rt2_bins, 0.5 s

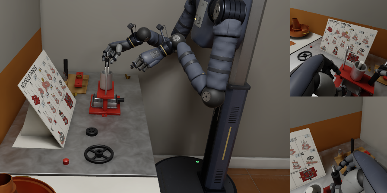R 525 -88 216, 44 53 -73, 76 -64 -1, 21, tips 15 22 124, 15 72 125, 6 43 74, -10 41 65, -22 40 58. L 393 34 238, 48 -46 -75, -70 -71 -1, 18, tips 15 -24 124, 15 -70 125, 6 -43 74, -10 -40 66, -22 -39 59. Base. Camera 525 1421 738, -12 -90 -42, -99 9 9

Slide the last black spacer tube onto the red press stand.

0 141 92 151 128 128 109 183 128 124 128 128 132 128 128 128 128 128 127 128 129 127 128 128 128 128 128 128 128 207 128 128 128 128 128 128 128 128 128 128 128 128 128 128 128 128 128 128
